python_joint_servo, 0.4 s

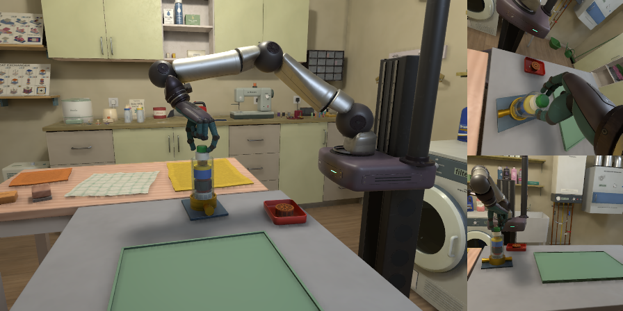R joints 15 54 40 55 -7 107 -136, 559 68 1016, 1 1 -100, -90 43 0, 38, tips 15 20 124, 24 73 125, 6 74 125, -10 40 66, -21 39 59. Torso joints 664. Base. Camera 549 941 1187, -9 -97 -22, -100 10 0
arm.servo_j([0.261, 0.947, 0.705, 0.954, -0.115, 1.866, -2.370])
arm.gripper.move(0.038)
arm.move_thumb(0.015, 0.020, 0.124)
arm.move_index(0.024, 0.073, 0.125)
arm.move_middle(0.006, 0.074, 0.125)
arm.move_ring(-0.010, 0.040, 0.066)
arm.move_little(-0.021, 0.039, 0.059)
torso.move(0.664)
base.move(0.000, 0.000, 0.000)

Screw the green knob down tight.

arm.servo_j([0.210, 0.973, 0.706, 0.909, -0.202, 1.952, -2.493])
arm.gripper.move(0.039)
